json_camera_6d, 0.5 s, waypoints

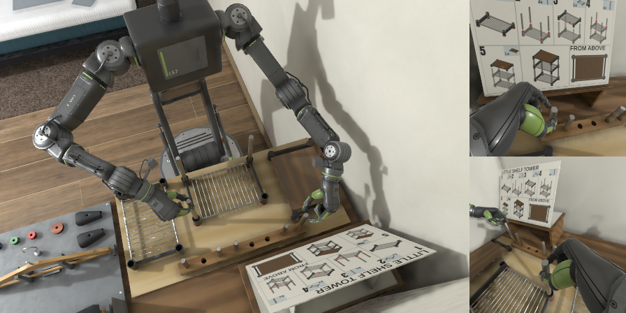R -146 151 1028, 58 7 81, 49 77 -42, 3, tips 17 34 124, 16 60 125, 7 45 63, -10 43 56, -21 40 53. L 242 188 1049, -56 61 56, -43 -79 44, 12, tips 16 -27 123, 16 -66 124, 7 -43 73, -10 -40 65, -21 -39 58. Base. Camera 1208, -1 -47 -88
{"right": {"position": [-0.146, 0.151, 1.028], "rotation": [0.652, -0.637, -0.410, 0.487, 0.767, -0.418], "gripper": 0.003, "thumb": [0.017, 0.034, 0.124], "index": [0.016, 0.060, 0.125], "middle": [0.007, 0.045, 0.063], "ring": [-0.010, 0.043, 0.056], "little": [-0.021, 0.040, 0.053]}, "left": {"position": [0.242, 0.188, 1.049], "rotation": [-0.709, -0.006, -0.705, -0.426, -0.793, 0.435], "gripper": 0.012, "thumb": [0.016, -0.027, 0.123], "index": [0.016, -0.066, 0.124], "middle": [0.007, -0.043, 0.073], "ring": [-0.010, -0.040, 0.065], "little": [-0.021, -0.039, 0.058]}, "base": [0.000, 0.000, 0.000]}

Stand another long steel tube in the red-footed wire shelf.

{"right": {"position": [-0.146, 0.158, 1.038], "rotation": [0.652, -0.637, -0.410, 0.486, 0.767, -0.418], "gripper": 0.000, "thumb": [0.020, 0.050, 0.119], "index": [0.019, 0.043, 0.119], "middle": [0.007, 0.045, 0.063], "ring": [-0.010, 0.043, 0.056], "little": [-0.021, 0.041, 0.053]}, "left": {"position": [0.232, 0.198, 1.060], "rotation": [-0.709, -0.006, -0.706, -0.427, -0.793, 0.435], "gripper": 0.017, "thumb": [0.015, -0.024, 0.124], "index": [0.015, -0.069, 0.125], "middle": [0.006, -0.043, 0.074], "ring": [-0.010, -0.040, 0.066], "little": [-0.021, -0.039, 0.059]}, "base": [0.000, 0.000, 0.000]}
